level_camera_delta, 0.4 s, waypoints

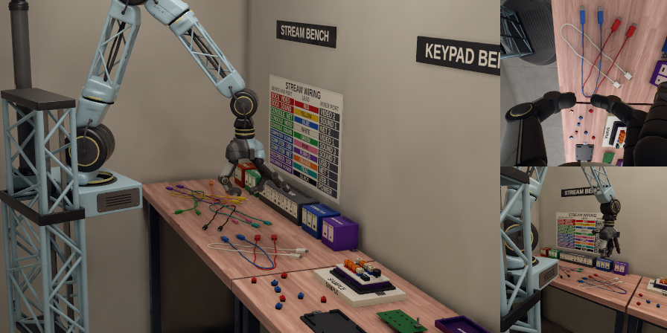R -10 616 2284, 1 100 0, 94 -1 34, 23, tips 0 -24 158, 30 125 157, 0 22 160, -30 125 157. Base. Camera 818, 0 23 97, 100 -1 0

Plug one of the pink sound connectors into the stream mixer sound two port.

R500587500500500500501t500500500i500500500m500500500r500500500 B500500500
